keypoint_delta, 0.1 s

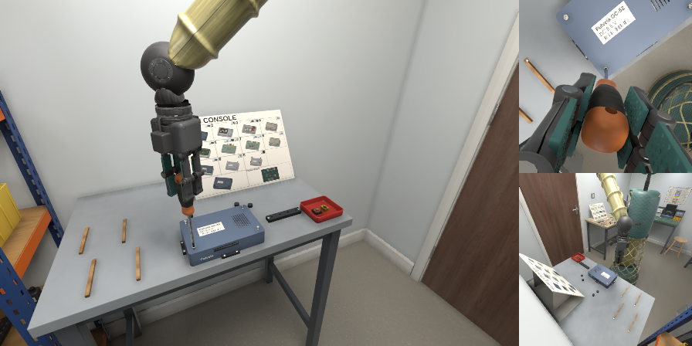R -159 254 446, -1 100 0, 88 0 -47, 31. Base. Camera 472, 0 44 90, 100 -1 0

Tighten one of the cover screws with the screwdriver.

R499501500513501500492500502 B500500500
